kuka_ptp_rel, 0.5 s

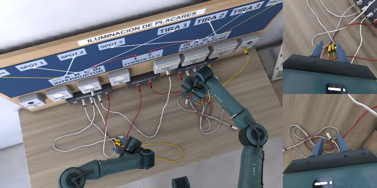R joints 88 33 -87 55 -80 93 -106, 577 -245 89, -14 18 -97, 78 63 0, 44. L joints 97 18 -114 113 -120 104 143, 452 138 68, 48 52 -71, 73 -68 0, 44. Torso joints 348. Base. Camera 334 63 1269, 26 -8 -96, -27 -96 0

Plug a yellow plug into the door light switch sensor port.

R: PTP_REL {A1 -1.98, A2 -0.06, A3 -1.01, A4 1.00, A5 -2.16, A6 -2.19, A7 -5.37}
L: PTP_REL {A1 -0.75, A2 -0.35, A3 -0.31, A4 -0.71, A5 -0.28, A6 -0.02, A7 0.62}
